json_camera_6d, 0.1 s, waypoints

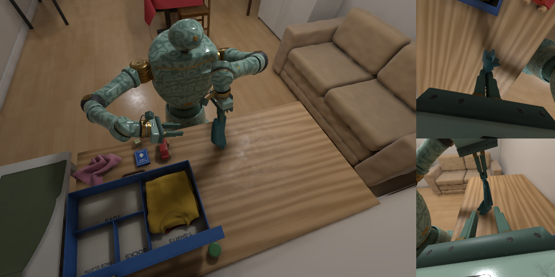R -122 -36 778, 87 -1 49, 36 69 -63, 36. L 54 -87 810, 3 66 75, -43 -67 60, 4. Base. Camera 1677, 4 -54 -84
{"right": {"position": [-0.122, -0.036, 0.778], "rotation": [0.330, -0.723, -0.607, 0.361, 0.691, -0.626], "gripper": 0.036}, "left": {"position": [0.054, -0.087, 0.810], "rotation": [-0.902, 0.343, -0.262, -0.431, -0.671, 0.603], "gripper": 0.004}, "base": [0.000, 0.000, 0.000]}

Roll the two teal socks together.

{"right": {"position": [-0.092, -0.036, 0.779], "rotation": [0.196, -0.719, -0.666, 0.337, 0.688, -0.643], "gripper": 0.039}, "left": {"position": [0.059, -0.088, 0.799], "rotation": [-0.920, 0.313, -0.235, -0.390, -0.679, 0.622], "gripper": 0.002}, "base": [0.000, 0.000, 0.000]}
